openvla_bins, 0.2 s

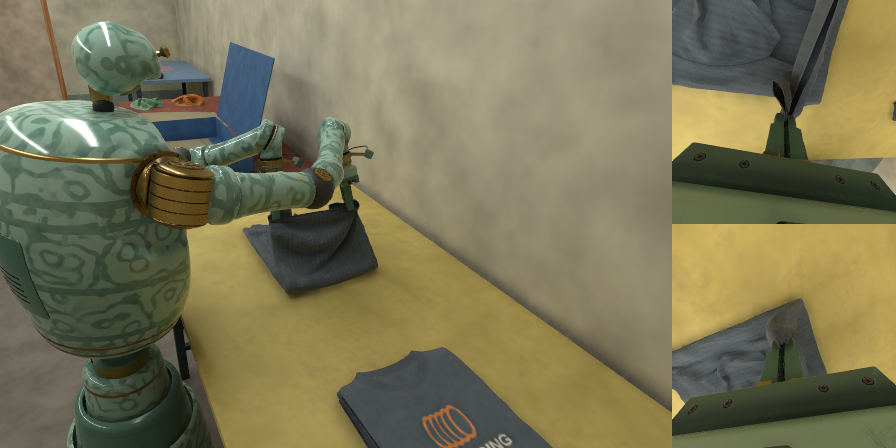R 38 -53 1311, 21 92 34, 38 24 -89, 4. L -165 -25 1244, 4 96 28, 43 23 -87, 4. Base. Camera 726, 4 -89 -45

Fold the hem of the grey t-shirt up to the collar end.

128 128 128 128 128 128 0 128 128 128 128 128 128 13 138 151 128
